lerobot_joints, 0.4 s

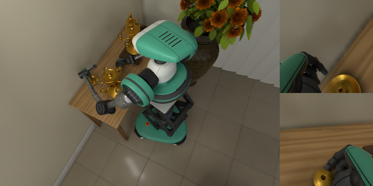R joints 41 28 -71 88 5 -45 103, 527 5 734, 14 51 -85, 96 -28 0, 24, tips 16 19 124, 15 71 125, 6 44 70, -10 40 62, -21 39 56. L joints 40 34 -32 76 44 -56 8, 617 241 802, -2 -10 -100, -98 19 0, 34, tips 15 -13 124, 15 -80 125, 6 -43 74, -10 -40 66, -21 -39 59. Torso joints 270. Base. Camera -317 461 2022, 36 -28 -89, -74 -67 -9
{"right_j1.pos": 41.4, "right_j2.pos": 27.9, "right_j3.pos": -71.2, "right_j4.pos": 88.2, "right_j5.pos": 4.6, "right_j6.pos": -45.4, "right_j7.pos": 103.5, "right_grip.pos": 25, "right_thumb_x.pos": 15.8, "right_thumb_y.pos": 18.5, "right_thumb_z.pos": 123.9, "right_index_x.pos": 15.3, "right_index_y.pos": 70.5, "right_index_z.pos": 124.8, "right_middle_x.pos": 6.1, "right_middle_y.pos": 43.8, "right_middle_z.pos": 69.9, "right_ring_x.pos": -9.7, "right_ring_y.pos": 39.9, "right_ring_z.pos": 62.4, "right_little_x.pos": -20.7, "right_little_y.pos": 39.5, "right_little_z.pos": 56.0, "left_j1.pos": 39.8, "left_j2.pos": 33.6, "left_j3.pos": -31.8, "left_j4.pos": 75.9, "left_j5.pos": 44.2, "left_j6.pos": -56.2, "left_j7.pos": 7.8, "left_grip.pos": 35, "left_thumb_x.pos": 14.7, "left_thumb_y.pos": -13.0, "left_thumb_z.pos": 124.2, "left_index_x.pos": 15.0, "left_index_y.pos": -80.4, "left_index_z.pos": 124.9, "left_middle_x.pos": 6.3, "left_middle_y.pos": -43.3, "left_middle_z.pos": 73.9, "left_ring_x.pos": -9.6, "left_ring_y.pos": -40.3, "left_ring_z.pos": 65.6, "left_little_x.pos": -21.2, "left_little_y.pos": -38.9, "left_little_z.pos": 59.4, "t1.pos": 270.4, "forward.pos": 0.0, "left.pos": 0.0, "turn_left.pos": 0.0}

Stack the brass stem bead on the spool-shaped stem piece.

{"right_j1.pos": 43.4, "right_j2.pos": 29.6, "right_j3.pos": -71.8, "right_j4.pos": 91.9, "right_j5.pos": 6.7, "right_j6.pos": -48.1, "right_j7.pos": 103.4, "right_grip.pos": 9, "right_thumb_x.pos": 16.4, "right_thumb_y.pos": 26.1, "right_thumb_z.pos": 123.0, "right_index_x.pos": 16.0, "right_index_y.pos": 63.0, "right_index_z.pos": 123.6, "right_middle_x.pos": 6.1, "right_middle_y.pos": 43.8, "right_middle_z.pos": 65.9, "right_ring_x.pos": -9.7, "right_ring_y.pos": 40.3, "right_ring_z.pos": 58.6, "right_little_x.pos": -20.8, "right_little_y.pos": 39.7, "right_little_z.pos": 53.3, "left_j1.pos": 39.8, "left_j2.pos": 33.7, "left_j3.pos": -31.8, "left_j4.pos": 75.9, "left_j5.pos": 44.3, "left_j6.pos": -56.2, "left_j7.pos": 7.8, "left_grip.pos": 35, "left_thumb_x.pos": 14.8, "left_thumb_y.pos": -13.4, "left_thumb_z.pos": 124.2, "left_index_x.pos": 15.0, "left_index_y.pos": -79.8, "left_index_z.pos": 124.9, "left_middle_x.pos": 6.3, "left_middle_y.pos": -43.3, "left_middle_z.pos": 74.0, "left_ring_x.pos": -9.7, "left_ring_y.pos": -40.4, "left_ring_z.pos": 65.6, "left_little_x.pos": -20.9, "left_little_y.pos": -38.8, "left_little_z.pos": 59.4, "t1.pos": 270.6, "forward.pos": 0.2, "left.pos": 0.0, "turn_left.pos": 0.0}
